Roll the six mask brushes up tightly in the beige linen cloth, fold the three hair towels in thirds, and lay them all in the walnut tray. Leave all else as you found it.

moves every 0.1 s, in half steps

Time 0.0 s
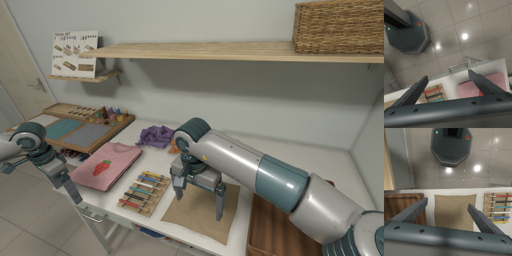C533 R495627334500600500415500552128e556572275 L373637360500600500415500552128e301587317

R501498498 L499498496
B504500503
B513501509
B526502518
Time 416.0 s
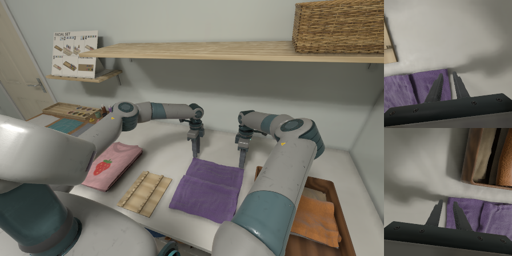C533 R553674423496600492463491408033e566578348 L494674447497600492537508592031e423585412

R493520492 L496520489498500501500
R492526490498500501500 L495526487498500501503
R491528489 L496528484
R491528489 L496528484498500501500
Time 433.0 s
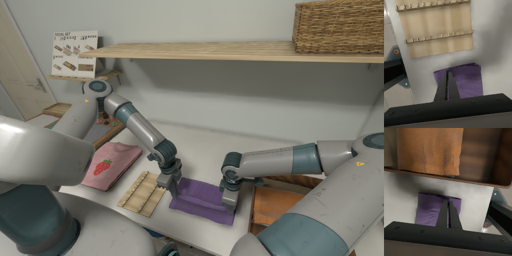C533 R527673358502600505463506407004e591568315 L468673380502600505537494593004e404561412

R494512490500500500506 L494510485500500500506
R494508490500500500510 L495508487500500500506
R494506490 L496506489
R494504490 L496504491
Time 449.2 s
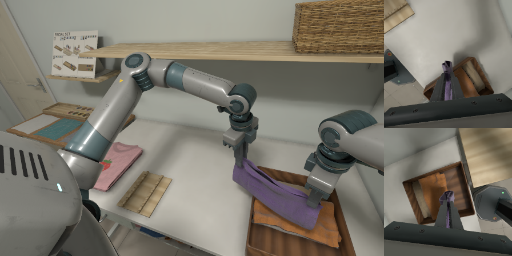C533 R577619328510599510427514433008e584543239 L536619372510599509573486567016e452538400

hold
hold
hold
hold
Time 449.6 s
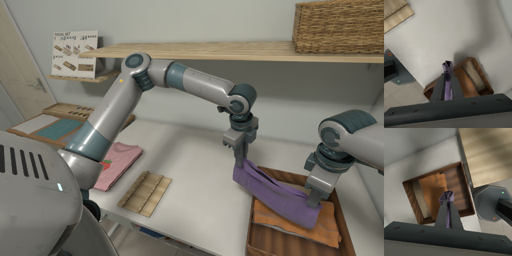C533 R577620329510599509427514433008e584543239 L536620372510599509573486567016e452538400

hold
hold
hold
hold
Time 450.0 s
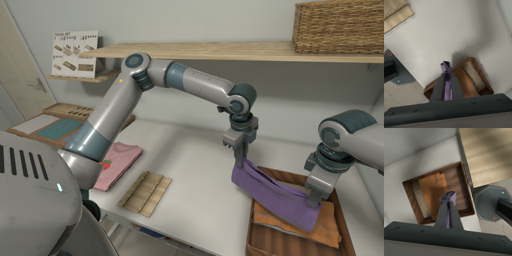C533 R577620329510599509427514433008e584543239 L536620372510599509573486567016e452538400

hold
hold
hold
hold
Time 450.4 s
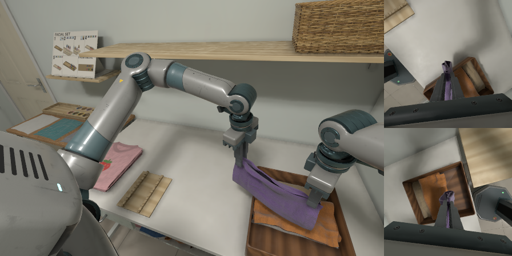C533 R577620329510599509427514433008e584543239 L536620372510599509573486567016e452538400

hold
hold
hold
hold
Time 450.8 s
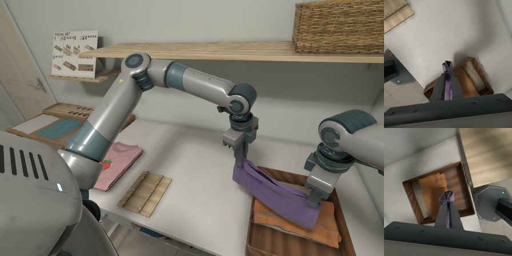C533 R577620329510599509427514433008e584543239 L536620372510599509573486567016e452538400

hold
hold
hold
hold
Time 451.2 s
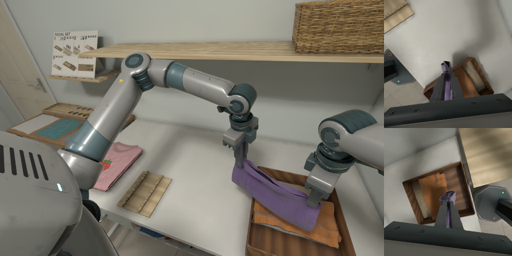C533 R577620329510599509427514433008e584543239 L536620372510599509573486567016e452538400

hold
hold
hold
hold
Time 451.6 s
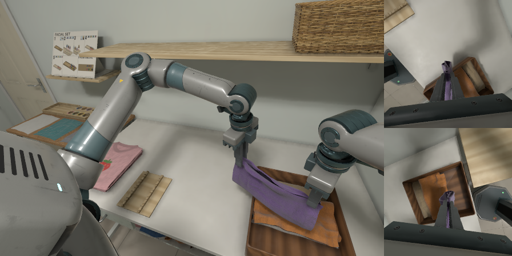C533 R577620329510599509427514433008e584543239 L536620372510599509573486567016e452538400

hold
hold
R507498507500498500500 L503498503500498500500
R519498515500494500500 L512498505500494500500
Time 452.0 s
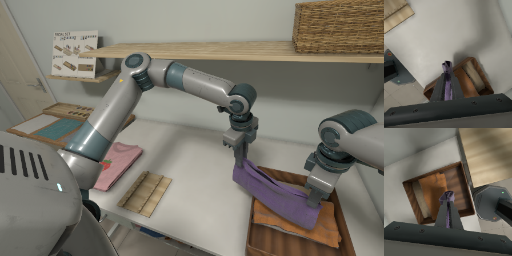C533 R577619329510599510428514432008e584543239 L536619372510599509572486568016e452538400

R536498526500490500500 L520498511500490500500
R548498534500488500500 L529498513500486500500
R558498540501486499500 L535498519500484500500
R564498546501482499500e504520539 L540498518501482499500
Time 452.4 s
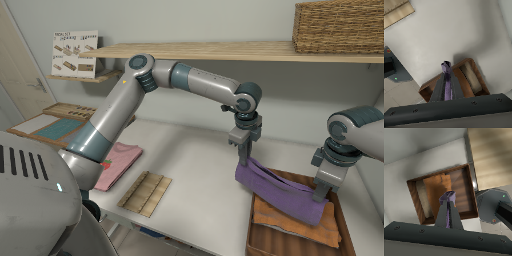C533 R583620333509599510431513429008e586546242 L540619374510599510569486571016e456539398

R570496551501480499500e503522549 L543498521501480499500
R574498555501478499500e502524557 L547498522501478499500
R577498558501478499500e501528564 L550498522501478499500
R579498562501478499500e500532568 L553498522501478499500
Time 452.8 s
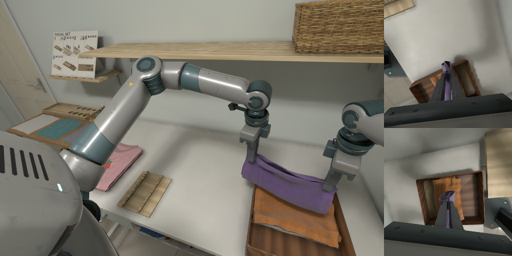C533 R597620343508599511441513420008e586549250 L549620378508599511559486580016e462541395

R579498562501478499500e496532575 L553498522501478499500
R577498561501478499500e493534581 L553498522500478500500
R571498558500478497500e489534582 L552498521500478500500
R568496556500478497500e483534583 L549498518500480500500
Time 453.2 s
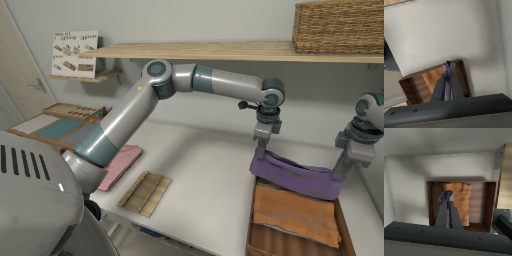C533 R610620353506599512451513414008e585554262 L558620381506599512548487587016e470544391

R561498552500480497500 L544498517501480499500
R554498545501484499500 L539498514501484499500
R542498537501486499500 L533496512501486499500
R532498530501488499500 L524498509501490499500
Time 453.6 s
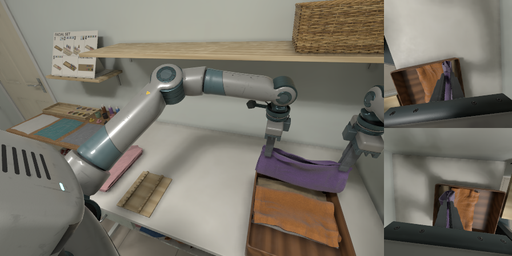C533 R620620361505599512460513409008e582559274 L566620384505599513539486591016e477546386

R519496518 L514498505501492499500
hold
hold
R497496500
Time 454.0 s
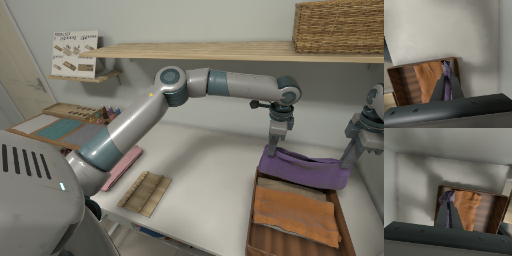C533 R623620363504599513463514408008e581561278 L568620385505599513536486592016e479547385

hold
hold
hold
hold
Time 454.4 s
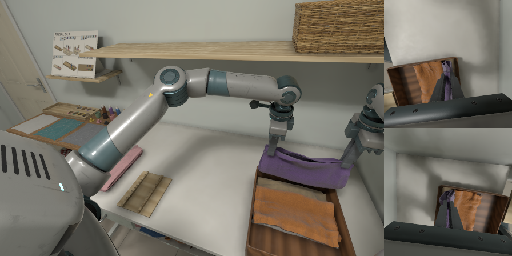C533 R623620363505599513463514408008e580561279 L568620385505599513536486592016e479547385

hold
R496506496 L496506496
R496516493 L496516493e507510498
R493528490 L494528489e508512500
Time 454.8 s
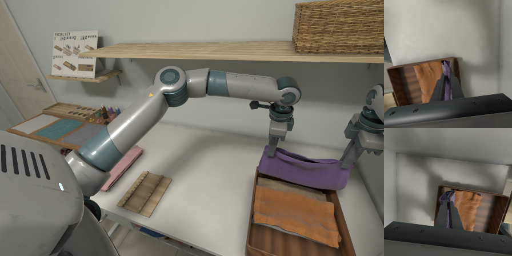C533 R623621363505599513463514408008e581561278 L568621384505599513536486592016e479548385

R494534489 L494534486e510516501
R492540488 L494540483e510520504
R491544486 L494544480e510522504
R489550482 L492550479e510522504
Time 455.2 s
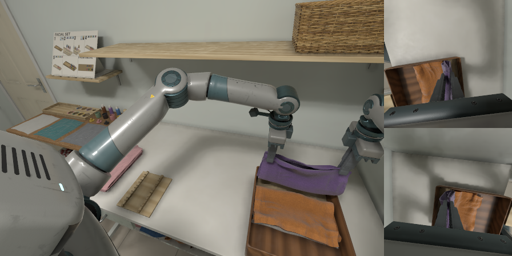C533 R622626362505599513463514408008e583564274 L567626382505599514536485592016e480549385

R489552482 L491552478
R489554479 L489556476
R489554479501498499500e515520478 L489556476
R486558476504498498500 L488558478501500499500
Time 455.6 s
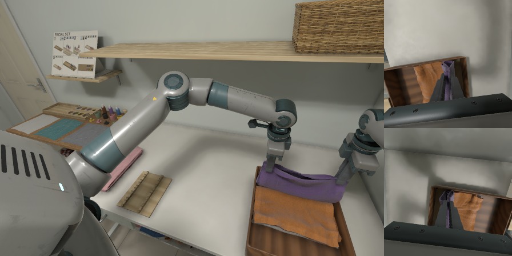C533 R621636358505599513463514408008e586567269 L566636378505599514536485592016e480552386

R486558474508498497500 L488558475506500497500
R483556468510500495500 L485556472510500495500
R482552461513500495500 L483554465513500495500e514502485
R479550455515500495500 L480550460514500494500
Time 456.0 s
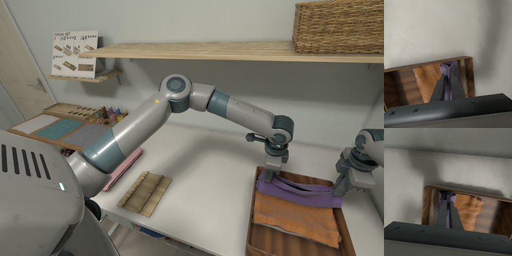C533 R619646354507598518464519409008e590570260 L564646374507598518536481591016e482554386

R478546450517500494500 L477546454517500494500
R477544448517500494497 L476544453517500494500
R477538448515500495500e516516422 L476540453514502494500
R477534451514498497500 L477536457514502494500
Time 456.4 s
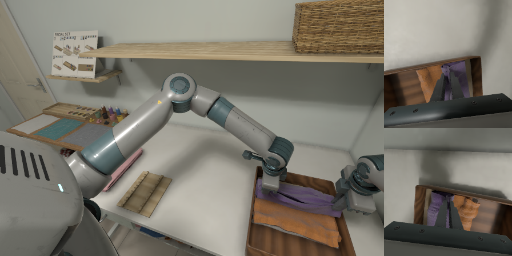C533 R616654345511596527465529411008e594573245 L561654366511596527535471589016e485552381

R477530454513498495500 L477530460511500494500
R479526458513500495500 L479526461510500495500
R480524460510500495500 L479522464508500497500
R483518462508500497500 L480520465508500497500e523498467
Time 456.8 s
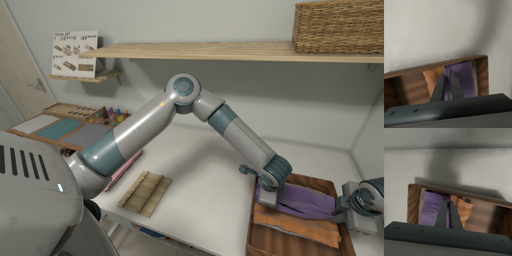C533 R613659338513593533466536413008e595575233 L558659360513594533534465587016e488551377

R483516465508500497500 L482518469508500497500
R485512469507500498500 L484514474507500498500
R488510475507500498500 L486510476506500497500
R491504483 L490504485
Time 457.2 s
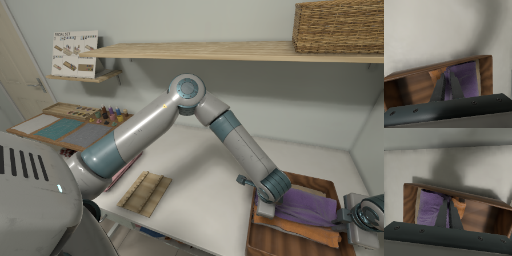C533 R611662333515592537466540415007e596577226 L556662355515592537534460585016e491550372

hold
L496498499500500500500
hold
hold
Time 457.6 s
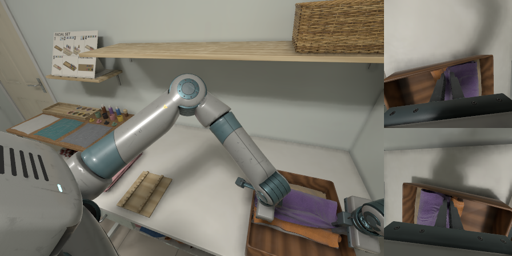C533 R610662332515591538466541415007e596577224 L555662354515592537534460585016e491550371

hold
hold
hold
R497498497494500500505 L497498497496500502505
R497500494490500502517 L494498495492500503510
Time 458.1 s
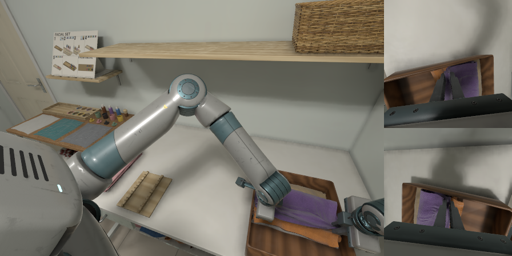C533 R610662332514592537466540415010e596577224 L555662354515592537534460585016e491550371

R496500493487500505500 L494500492487500505508
R494500492486500506512 L494500492486500506510
R494498492486500506500 L494500492486500506500
R493498490485500505512e498488531 L494500492486500506519
